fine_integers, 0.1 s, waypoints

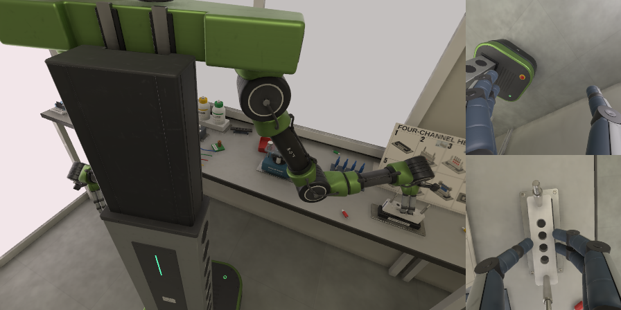R 255 -821 930, -11 -26 -96, -97 26 4, 28, tips 0 -23 144, 12 21 146, -12 22 146. L 184 479 728, -2 -16 -99, 87 48 -9, 126, tips 0 75 145, 12 -74 147, -12 -74 147. Base. Camera -487 -251 1663, 77 13 -63, 19 -98 4
25483,-82084,92957,17685,-22854,2062,2767,0,-2323,14449,1152,2148,14594,-1152,2161,14592,18369,47906,72824,15480,26534,-2248,12610,0,7518,14543,1151,-7409,14653,-1151,-7409,14653,0,0,0

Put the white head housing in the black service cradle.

25363,-82280,92280,17629,-22801,2174,1302,0,-41,13603,1152,21,13742,-1151,40,13741,18356,47870,72853,15477,26528,-2264,12610,0,7519,14542,1152,-7410,14652,-1152,-7410,14652,5,-32,0
